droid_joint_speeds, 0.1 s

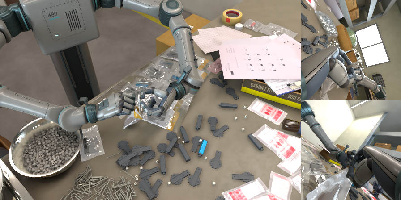R joints 88 38 71 90 -144 35 30, 580 81 881, 25 79 -57, 16 54 82, 0, tips 17 40 104, 20 51 102, 7 32 70, -8 29 64, -17 31 56. L joints 75 48 88 71 29 -68 18, 601 83 933, -41 -87 27, -85 47 23, 0, tips 18 -35 104, 19 -60 105, 7 -32 70, -8 -28 64, -17 -31 57. Torso joints 688. Camera 1129 -127 1562, -60 29 -74, 48 88 -5

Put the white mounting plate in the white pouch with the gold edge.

[0.00, 0.00, 0.00, 0.00, 0.00, 0.00, 0.00, 1.00, 0.000, 0.000, 0.000, 0.000, 0.000, 0.000, 0.000, 0.000, 0.000, 0.000, 0.000, 0.000, 0.000, 0.000, 0.000, 0.04, 0.00, 0.00, -0.16, 0.04, -0.19, 0.14, 0.99, 0.000, 0.000, 0.000, 0.000, 0.000, 0.000, 0.000, 0.000, 0.000, 0.000, 0.000, 0.000, 0.000, 0.000, 0.000, 0.000]
